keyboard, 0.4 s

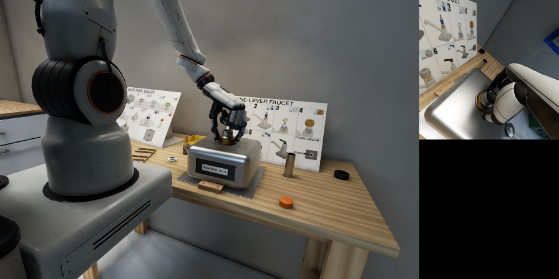R 76 210 743, 3 100 -1, 96 -3 -26, 31, tips 15 29 176, 22 102 178, 9 61 92, -14 58 82, -31 59 74. Base. Camera 1181, 1 29 96, 100 -5 0

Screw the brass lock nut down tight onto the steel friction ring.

> a1 r1 q3 x14 thumb -6 -25 7 index -3 24 7 middle 0 2 -2 ring 0 2 -2
